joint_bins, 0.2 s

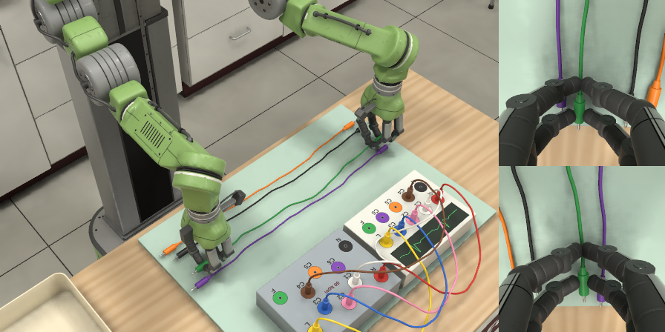R joints 5 -1 61 34 40 -117 34, 552 -232 39, 0 2 -100, 100 0 0, 0, tips 18 -5 147, 18 6 148, -18 12 147, -18 -10 146. L joints 8 2 57 38 41 -119 33, 557 256 40, 0 -2 -100, -100 0 0, 0, tips 18 5 147, 18 -7 147, -18 -13 147, -18 9 148. Torso joints 814. Base. Camera 1128 -628 1082, -50 44 -75, 67 75 -1

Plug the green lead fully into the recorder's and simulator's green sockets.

128 126 133 128 131 123 131 0 128 128 128 128 128 128 128 128 128 128 128 128 128 128 132 128 131 122 132 0 128 128 128 128 127 128 128 128 128 128 128 128 128 128 128 128
